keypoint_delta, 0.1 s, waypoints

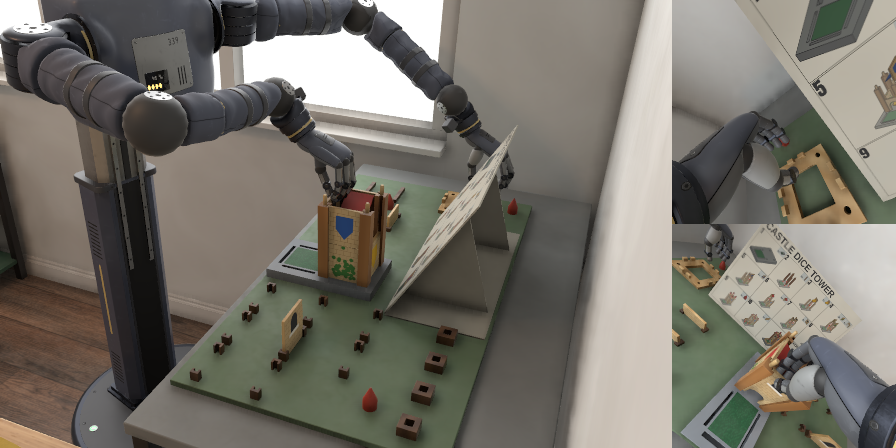R 7 591 1210, 4 100 -1, 98 -4 -19, 2, tips 15 39 125, 21 57 125, 4 55 126, -12 51 122, -28 53 109. L 376 697 1477, 2 100 -1, -93 2 36, 40, tips 15 -19 124, 21 -74 125, 4 -75 125, -12 -75 122, -27 -77 109. Base. Camera 784, 1 48 88, 100 -2 0

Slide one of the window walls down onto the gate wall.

R501500498487501505511500500t500493500i500507500m500507500r500508500l500507500 L499500500505501499496501502t500500500i500500500m500500499r500500500l500500500
